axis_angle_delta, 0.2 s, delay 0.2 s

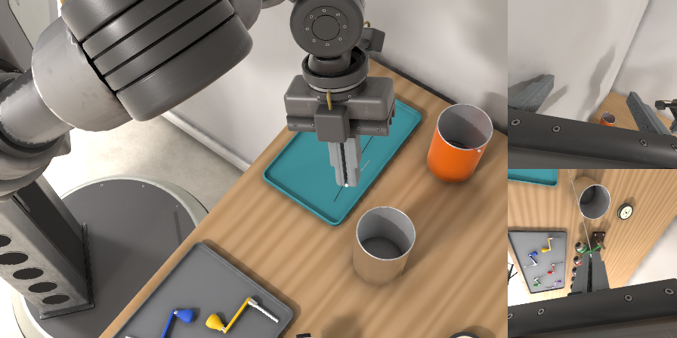R 473 -339 270, 2 -43 -90, 88 -42 22, 3. L 497 63 448, 91 -42 -7, -42 -91 4, 110. Camera 337 -690 993, 4 47 -88, 98 -20 -7

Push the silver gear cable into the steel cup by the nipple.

right position: 1.5 -6.4 2.5; rotation: -0.82 0.35 0.45 15.6; gripper: 0.0
left position: 0.0 0.0 0.0
